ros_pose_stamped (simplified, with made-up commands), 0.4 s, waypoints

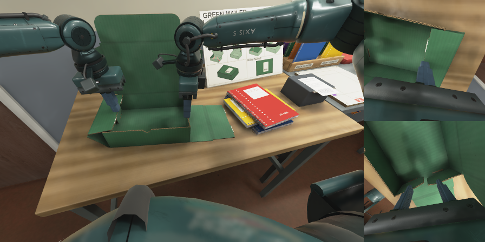R 462 -126 79, 1 1 -100, 96 -29 1, 60. L 501 93 89, 2 -8 -100, 18 98 -8, 0. Base. Head -14 46. Camera 104 -20 397, 67 -17 -72, -24 -97 0
right_pose: {position: {x: 0.4625, y: -0.1265, z: 0.0787}, orientation: {x: -0.803, y: -0.596, z: -0.008, w: 0.000}}
right_gripper: {position: 0.0604}
left_pose: {position: {x: 0.5006, y: 0.0927, z: 0.0889}, orientation: {x: 0.090, y: 0.995, z: -0.041, w: 0.012}}
left_gripper: {position: 0.0000}
base: {forward: 0.0000, left: 0.0000, turn_left: 0.000}
head: {pan: -0.245, tilt: 0.806}

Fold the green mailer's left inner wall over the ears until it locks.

right_pose: {position: {x: 0.4647, y: -0.1280, z: 0.0686}, orientation: {x: -0.804, y: -0.595, z: -0.002, w: 0.003}}
right_gripper: {position: 0.0624}
left_pose: {position: {x: 0.5078, y: 0.1354, z: 0.1389}, orientation: {x: 0.086, y: 0.995, z: -0.049, w: 0.000}}
left_gripper: {position: 0.0219}
head: {pan: -0.243, tilt: 0.803}
